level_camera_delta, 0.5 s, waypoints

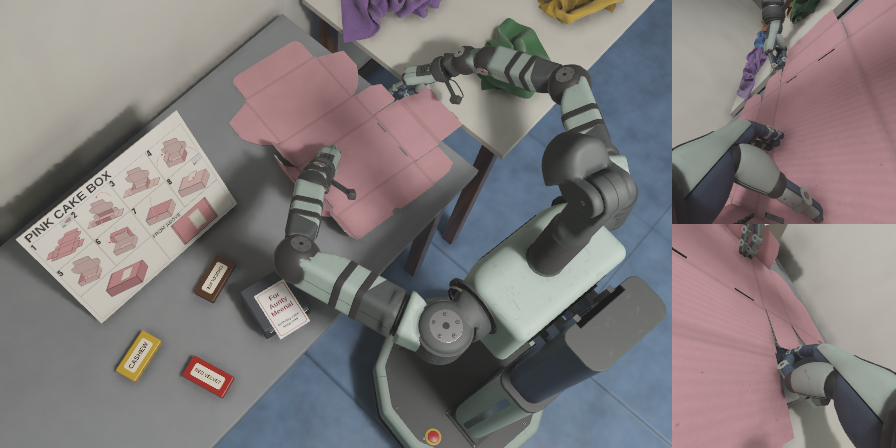R 220 1597 1024, -17 98 2, -98 -17 12, 0, tips 28 66 80, 23 88 104, 4 34 54, -8 32 49. L 19 1573 779, 1 100 5, -25 5 -97, 81, tips 12 11 103, 17 -89 104, 4 -87 105, -10 -90 102. Base. Camera 1585, 2 93 38, 100 -2 0

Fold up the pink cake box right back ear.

R498501501500500500500t499500500i503509493m500500500r500500500 L499524493497500500491t502476504i500501500m500522502r500500500 B500500500
